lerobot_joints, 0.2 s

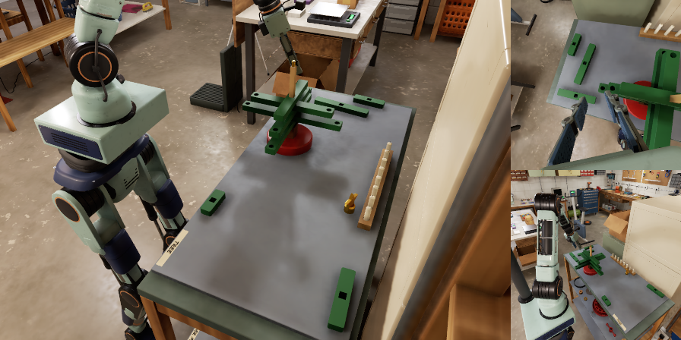R joints -53 24 5 106 -27 31 49, 386 447 196, 36 20 -91, 48 -88 0, 42. Torso joints 438. Base. Camera 745 -623 707, -32 70 -64, 91 41 -1
{"j1.pos": -52.7, "j2.pos": 23.7, "j3.pos": 5.3, "j4.pos": 106.0, "j5.pos": -26.8, "j6.pos": 31.3, "j7.pos": 49.3, "grip.pos": 30, "t1.pos": 437.6, "forward.pos": 0.0, "left.pos": 0.0, "turn_left.pos": 0.0}

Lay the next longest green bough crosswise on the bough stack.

{"j1.pos": -58.8, "j2.pos": 32.1, "j3.pos": -0.1, "j4.pos": 96.8, "j5.pos": -29.5, "j6.pos": 34.1, "j7.pos": 61.5, "grip.pos": 30, "t1.pos": 437.6, "forward.pos": -0.1, "left.pos": -0.1, "turn_left.pos": 0.0}
